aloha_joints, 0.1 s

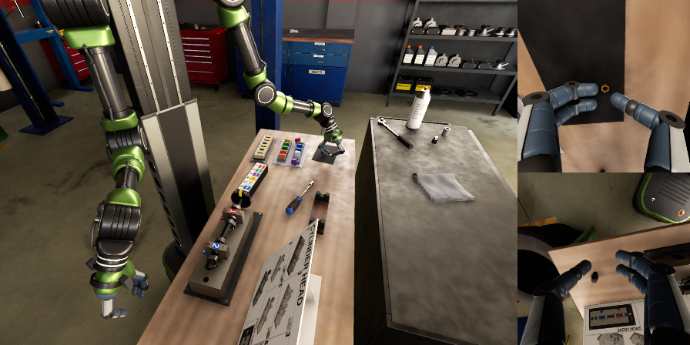R joints 24 -3 99 -27 -66 -135, 442 -430 943, 0 0 -100, -43 90 0, 35, tips 0 -27 146, 12 25 147, -12 25 147. L joints 68 11 59 42 -53 104, 311 622 808, 0 0 -100, 98 21 0, 15, tips 0 17 130, 12 -16 130, -12 -16 131. Torso joints 804. Base. Camera 907 -402 1599, -59 52 -62, 68 73 -2
[1.178, 0.196, 1.023, 0.732, -0.918, 1.812, 0.12, 0.000, 0.017, 0.130, 0.012, -0.016, 0.130, -0.012, -0.016, 0.131, 0.420, -0.055, 1.727, -0.472, -1.153, -2.351, 0.27, 0.000, -0.027, 0.146, 0.012, 0.025, 0.147, -0.012, 0.025, 0.147, 0.804, 0.000, 0.000, 0.000]

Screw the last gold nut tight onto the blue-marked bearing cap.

[1.180, 0.200, 1.009, 0.738, -0.914, 1.801, 0.12, 0.000, 0.017, 0.130, 0.012, -0.016, 0.130, -0.012, -0.015, 0.131, 0.420, -0.055, 1.727, -0.472, -1.153, -2.351, 0.28, 0.000, -0.027, 0.146, 0.012, 0.025, 0.147, -0.012, 0.025, 0.147, 0.804, 0.000, 0.000, 0.000]
